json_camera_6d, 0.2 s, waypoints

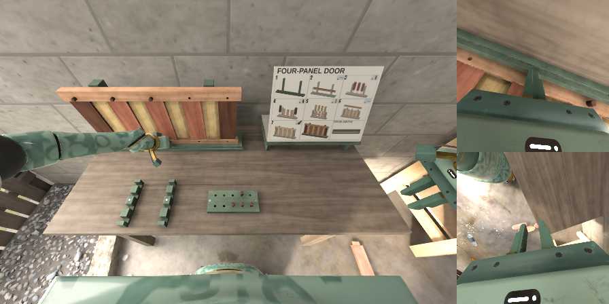R 437 110 370, 0 62 78, 19 -77 61, 24. L -282 -29 740, 15 5 99, -98 12 15, 0. Base. Head 0 51. Camera 606, 0 -62 -78
{"right": {"position": [0.437, 0.110, 0.370], "rotation": [-0.983, -0.148, 0.113, 0.186, -0.770, 0.611], "gripper": 0.024}, "left": {"position": [-0.282, -0.029, 0.740], "rotation": [0.108, 0.992, -0.064, -0.983, 0.116, 0.145], "gripper": 0.000}, "base": [0.000, 0.000, 0.000], "head": [-0.001, 0.898]}

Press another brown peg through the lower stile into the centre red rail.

{"right": {"position": [0.438, 0.109, 0.371], "rotation": [-0.982, -0.148, 0.113, 0.186, -0.769, 0.612], "gripper": 0.024}, "left": {"position": [-0.283, -0.036, 0.743], "rotation": [0.110, 0.993, -0.049, -0.982, 0.116, 0.147], "gripper": 0.000}, "base": [0.000, 0.000, 0.000], "head": [-0.004, 0.896]}
